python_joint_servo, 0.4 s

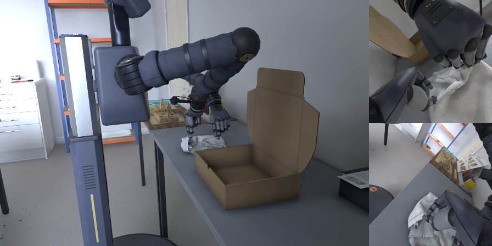R joints 108 27 -128 133 60 -23 31, 308 4 74, 0 0 -100, 1 100 0, 0, tips 15 40 123, 17 54 124, 7 45 63, -10 43 56, -22 42 51. L joints 88 34 -107 108 98 -38 -25, 433 9 55, 0 0 -100, 1 100 0, 8, tips 15 -31 124, 15 -63 125, 6 -44 74, -10 -40 66, -21 -39 60. Torso joints 638. Base. Camera -38 -1119 433, 27 93 -25, 96 -28 -4
right.servo_j([1.878, 0.463, -2.230, 2.314, 1.054, -0.405, 0.542])
right.gripper.move(0.000)
right.move_thumb(0.015, 0.040, 0.123)
right.move_index(0.017, 0.054, 0.124)
right.move_middle(0.007, 0.045, 0.063)
right.move_ring(-0.010, 0.043, 0.056)
right.move_little(-0.022, 0.042, 0.051)
left.servo_j([1.531, 0.599, -1.865, 1.882, 1.710, -0.668, -0.434])
left.gripper.move(0.008)
left.move_thumb(0.015, -0.031, 0.124)
left.move_index(0.015, -0.063, 0.125)
left.move_middle(0.006, -0.044, 0.074)
left.move_ring(-0.010, -0.040, 0.066)
left.move_little(-0.021, -0.039, 0.060)
torso.move(0.638)
base.move(0.000, 0.000, 0.000)

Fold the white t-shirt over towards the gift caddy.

right.servo_j([1.885, 0.441, -2.209, 2.308, 1.072, -0.410, 0.553])
right.move_thumb(0.019, 0.071, 0.107)
right.move_index(0.022, 0.025, 0.108)
right.move_ring(-0.010, 0.042, 0.056)
left.servo_j([1.500, 0.630, -1.884, 1.887, 1.693, -0.647, -0.467])
left.gripper.move(0.017)
left.move_thumb(0.015, -0.024, 0.124)
left.move_index(0.015, -0.069, 0.125)
torso.move(0.639)
